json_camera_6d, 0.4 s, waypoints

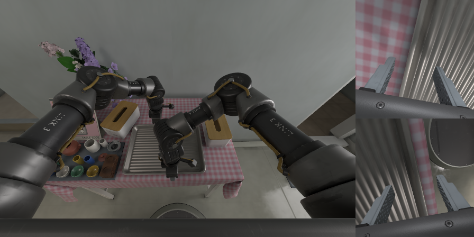R -23 245 616, 0 65 76, 2 76 -65, 68. L -115 35 800, 0 64 77, 3 77 -64, 62. Base. Head 0 50. Camera 678, 0 -64 -77
{"right": {"position": [-0.023, 0.245, 0.616], "rotation": [1.000, -0.020, 0.015, 0.025, 0.763, -0.645], "gripper": 0.068}, "left": {"position": [-0.115, 0.035, 0.800], "rotation": [1.000, -0.021, 0.022, 0.030, 0.767, -0.641], "gripper": 0.062}, "base": [0.000, 0.000, 0.000], "head": [0.000, 0.871]}

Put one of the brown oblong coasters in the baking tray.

{"right": {"position": [0.010, 0.207, 0.593], "rotation": [0.976, -0.167, 0.141, 0.218, 0.746, -0.629], "gripper": 0.068}, "left": {"position": [-0.147, 0.044, 0.756], "rotation": [0.967, -0.192, 0.167, 0.254, 0.739, -0.624], "gripper": 0.062}, "base": [0.000, 0.000, 0.000], "head": [0.001, 0.872]}
